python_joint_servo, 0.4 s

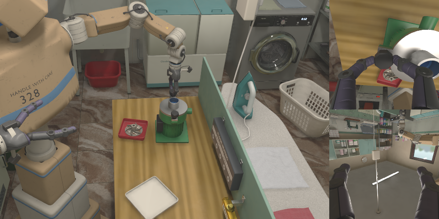R joints 41 65 -1 118 -50 39 1, 364 -210 620, 23 97 -7, -97 24 4, 126, tips 0 -74 146, 0 74 147. L joints 100 66 -126 69 -66 13 -132, 349 583 202, 0 0 -100, 69 -73 0, 29, tips 0 22 146, 0 -23 146. Torso joints 700. Base. Camera 926 -703 1226, -34 70 -63, 88 47 5
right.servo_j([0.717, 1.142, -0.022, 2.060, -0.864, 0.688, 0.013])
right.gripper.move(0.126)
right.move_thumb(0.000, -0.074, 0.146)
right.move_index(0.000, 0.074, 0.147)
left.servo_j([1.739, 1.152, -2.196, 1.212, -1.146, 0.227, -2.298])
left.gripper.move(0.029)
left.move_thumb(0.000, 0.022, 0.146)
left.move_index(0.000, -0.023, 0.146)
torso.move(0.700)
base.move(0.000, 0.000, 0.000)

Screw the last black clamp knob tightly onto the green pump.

right.servo_j([0.700, 1.143, -0.017, 2.062, -0.860, 0.687, 0.004])
left.servo_j([1.728, 1.148, -2.196, 1.200, -1.140, 0.232, -2.695])
left.gripper.move(0.033)
left.move_thumb(0.000, 0.026, 0.146)
left.move_index(0.000, -0.026, 0.146)
torso.move(0.703)
